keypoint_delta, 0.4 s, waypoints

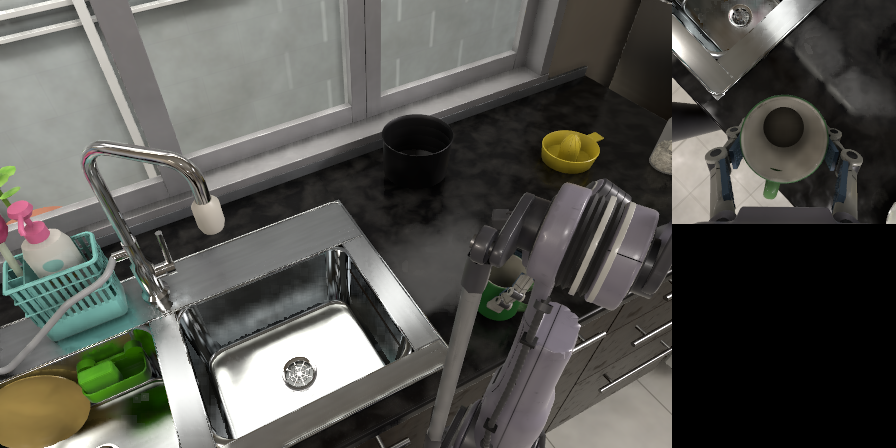R 237 685 512, -40 91 13, 32 0 95, 77. Camera 1616, -4 71 70, 100 6 0

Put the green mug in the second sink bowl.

R428479506512499491480499479
